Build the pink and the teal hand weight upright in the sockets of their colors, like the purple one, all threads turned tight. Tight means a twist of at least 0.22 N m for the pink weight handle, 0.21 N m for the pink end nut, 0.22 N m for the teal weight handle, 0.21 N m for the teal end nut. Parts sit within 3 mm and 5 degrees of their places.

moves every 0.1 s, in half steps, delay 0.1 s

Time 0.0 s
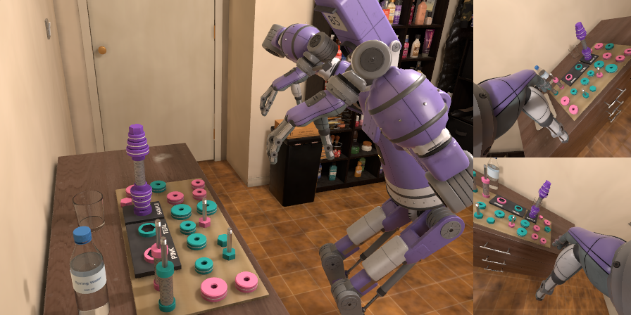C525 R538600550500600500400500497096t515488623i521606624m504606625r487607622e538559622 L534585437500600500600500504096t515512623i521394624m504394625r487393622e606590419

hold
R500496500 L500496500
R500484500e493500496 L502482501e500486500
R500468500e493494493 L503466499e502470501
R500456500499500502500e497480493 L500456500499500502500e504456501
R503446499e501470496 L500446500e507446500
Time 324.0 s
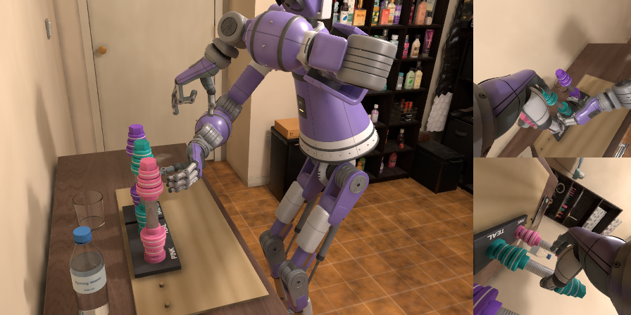C525 R457628487418515445556500417066t515507624i521588625m504587625r488587622e493618605 L474580488500600500600500491047t515495624i515410626m507457574r490460566e561540445

R566488563
R560488569
R548490568 L500500500500498500500
R539492564
R528494552
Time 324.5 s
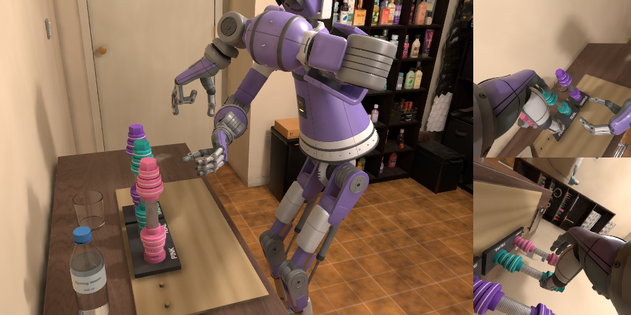C525 R473624505418515445556500417066t515507624i521588625m504587625r488587622e501623622 L474580488500600500600500492047t515495624i515410626m507457574r490460566e561540445

R517496535
R508498517
hold
R500500500
hold
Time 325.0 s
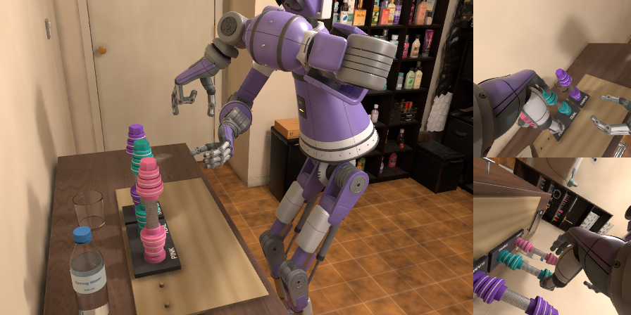C525 R477623511418515445556500417066t515507624i521588625m504587625r488587622e504623631 L474580488500600500600500492047t515495624i515410626m507457574r490460566e561540445

hold
hold
hold
hold
hold
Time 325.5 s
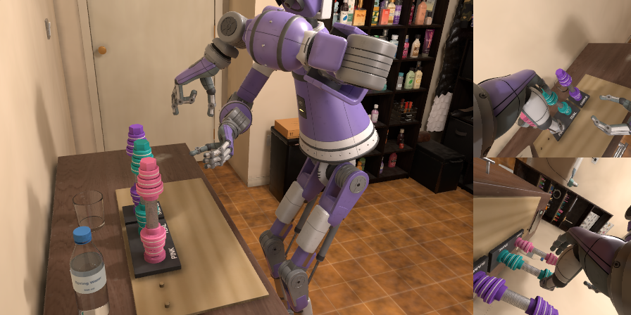C525 R477623511418515445555500417066t515507624i521588625m504587625r488587622e505623631 L474580488500600500600500492047t515495624i515410626m507457574r490460566e561540445

done
